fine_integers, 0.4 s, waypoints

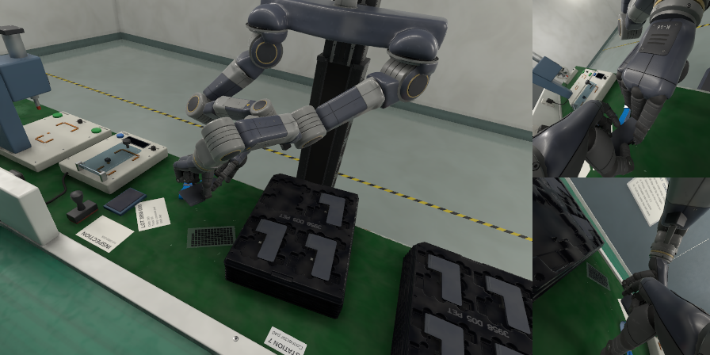R 445 -137 51, 46 -26 -85, 89 17 43, 68, tips 15 -12 123, 15 98 125, 6 44 74, -10 40 66, -22 39 59. L 512 -164 59, 6 -5 -100, 42 91 -1, 19, tips 17 -23 107, 17 -69 108, 6 -45 63, -10 -43 56, -22 -41 51. Camera 992 221 563, -74 -31 -60, -44 89 9
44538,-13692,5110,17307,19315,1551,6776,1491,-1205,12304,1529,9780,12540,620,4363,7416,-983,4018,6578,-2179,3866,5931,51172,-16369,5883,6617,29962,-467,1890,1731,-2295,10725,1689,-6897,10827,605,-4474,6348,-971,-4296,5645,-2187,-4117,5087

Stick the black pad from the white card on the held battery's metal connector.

44240,-13363,5140,17334,19302,1543,6827,1483,-1210,12307,1485,9816,12595,608,4338,7352,-988,3954,6565,-2168,3889,5915,51175,-16348,5914,6625,29961,-463,422,1704,-3039,10408,1796,-6076,10508,603,-4498,6395,-978,-4310,5634,-2161,-4119,5077
